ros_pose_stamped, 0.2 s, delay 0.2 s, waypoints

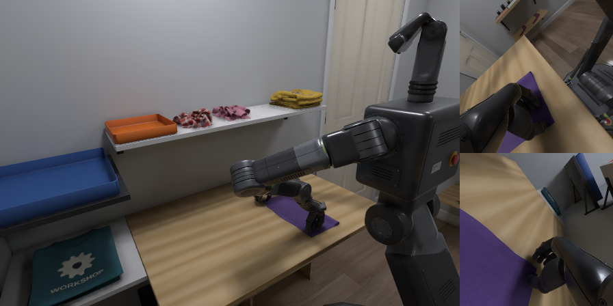R 542 129 801, 21 16 -97, 0 99 16, 33, tips 14 22 125, 21 71 125, 4 70 126, -13 71 122, -27 73 110. L 242 102 800, 1 12 -99, 0 99 12, 33, tips 15 -23 125, 21 -71 126, 4 -71 125, -12 -71 121, -27 -72 110. Base. Camera -360 841 1493, 81 -47 -35, -52 -85 -5
right_pose: {position: {x: 0.5417, y: 0.1291, z: 0.8008}, orientation: {x: 0.011, y: 0.991, z: 0.080, w: 0.103}}
right_gripper: {position: 0.0328}
right_thumb: {thumb_x: 0.0144, thumb_y: 0.0224, thumb_z: 0.1248}
right_index: {index_x: 0.0210, index_y: 0.0706, index_z: 0.1253}
right_middle: {middle_x: 0.0043, middle_y: 0.0699, middle_z: 0.1256}
right_ring: {ring_x: -0.0130, ring_y: 0.0708, ring_z: 0.1217}
right_little: {little_x: -0.0274, little_y: 0.0731, little_z: 0.1096}
left_pose: {position: {x: 0.2423, y: 0.1020, z: 0.7995}, orientation: {x: 0.001, y: 0.998, z: 0.061, w: 0.004}}
left_gripper: {position: 0.0326}
left_thumb: {thumb_x: 0.0148, thumb_y: -0.0230, thumb_z: 0.1246}
left_index: {index_x: 0.0209, index_y: -0.0705, index_z: 0.1255}
left_middle: {middle_x: 0.0042, middle_y: -0.0707, middle_z: 0.1253}
left_ring: {ring_x: -0.0125, ring_y: -0.0710, ring_z: 0.1215}
left_little: {little_x: -0.0274, little_y: -0.0723, little_z: 0.1096}
base: {forward: 0.0000, left: 0.0000, turn_left: 0.000}

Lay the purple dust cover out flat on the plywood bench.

right_pose: {position: {x: 0.5406, y: 0.1313, z: 0.7997}, orientation: {x: 0.011, y: 0.992, z: 0.080, w: 0.102}}
right_gripper: {position: 0.0321}
right_thumb: {thumb_x: 0.0150, thumb_y: 0.0234, thumb_z: 0.1242}
right_index: {index_x: 0.0212, index_y: 0.0701, index_z: 0.1253}
right_middle: {middle_x: 0.0043, middle_y: 0.0701, middle_z: 0.1256}
right_ring: {ring_x: -0.0129, ring_y: 0.0708, ring_z: 0.1217}
right_little: {little_x: -0.0274, little_y: 0.0733, little_z: 0.1097}
left_pose: {position: {x: 0.2415, y: 0.1050, z: 0.7984}, orientation: {x: 0.002, y: 0.998, z: 0.061, w: 0.000}}
left_gripper: {position: 0.0328}
left_thumb: {thumb_x: 0.0148, thumb_y: -0.0224, thumb_z: 0.1249}
left_index: {index_x: 0.0214, index_y: -0.0698, index_z: 0.1252}
left_middle: {middle_x: 0.0042, middle_y: -0.0701, middle_z: 0.1252}
left_ring: {ring_x: -0.0129, ring_y: -0.0708, ring_z: 0.1211}
left_little: {little_x: -0.0274, little_y: -0.0719, little_z: 0.1093}
base: {forward: 0.0002, left: 0.0001, turn_left: 0.000}
